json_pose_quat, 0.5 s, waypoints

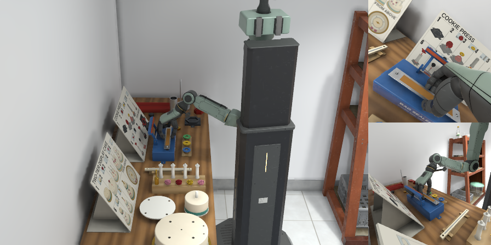R 256 447 82, 0 0 -100, 15 99 0, 27, tips 20 33 148, 30 79 150, 8 79 150, -13 49 74. Base. Camera -1984 664 1388, 87 -12 -48, -14 -99 0
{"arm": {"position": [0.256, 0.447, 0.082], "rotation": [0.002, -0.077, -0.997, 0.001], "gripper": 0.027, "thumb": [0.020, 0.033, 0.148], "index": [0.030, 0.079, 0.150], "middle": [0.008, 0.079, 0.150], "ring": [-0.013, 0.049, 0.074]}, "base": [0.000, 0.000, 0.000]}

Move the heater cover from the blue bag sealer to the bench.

{"arm": {"position": [0.257, 0.447, 0.106], "rotation": [0.001, -0.077, -0.997, -0.001], "gripper": 0.012, "thumb": [0.020, 0.044, 0.145], "index": [0.030, 0.075, 0.148], "middle": [0.008, 0.074, 0.147], "ring": [-0.013, 0.050, 0.068]}}
